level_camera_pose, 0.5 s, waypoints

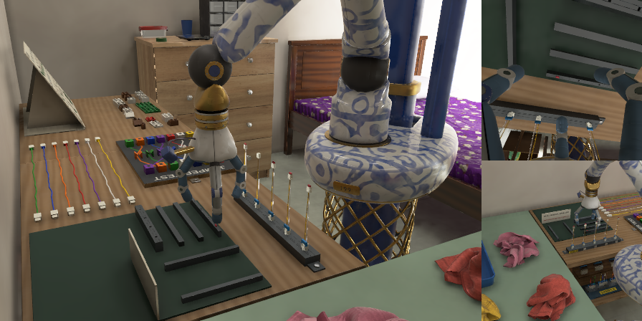R -48 362 739, 1 100 3, -15 -3 99, 98, tips 0 -61 146, 47 27 147, -47 27 146. Camera 430, 0 36 93, 100 -1 0
R488590435501600503485497599098t500500500i500500500m500500500

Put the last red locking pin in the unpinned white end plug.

R489602433500600500503500600059t500516500i480489487m520488487
